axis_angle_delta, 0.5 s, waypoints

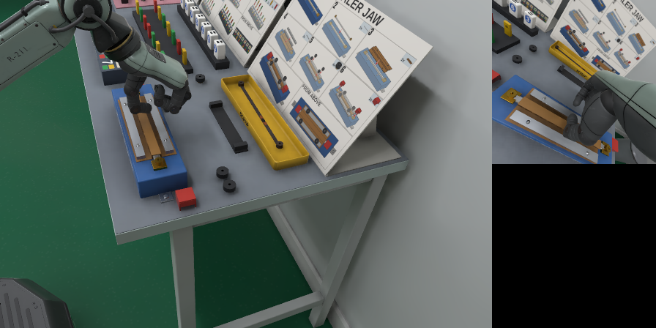R 595 -44 870, -10 3 -99, 98 -18 -11, 12, tips 22 33 129, 24 74 131, 8 53 77, -13 51 68. Base. Camera 375 -690 1361, 42 60 -68, 86 -51 7

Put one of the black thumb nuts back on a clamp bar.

position: 0.0 0.0 3.0; rotation: -0.22 -0.97 0.00 6.2; gripper: 0.8; thumb: 0.0 0.4 0.0; index: 0.0 0.2 0.0; middle: 0.0 -0.1 1.2; ring: 0.0 -0.2 1.1
base: 0.0 0.0 0.0
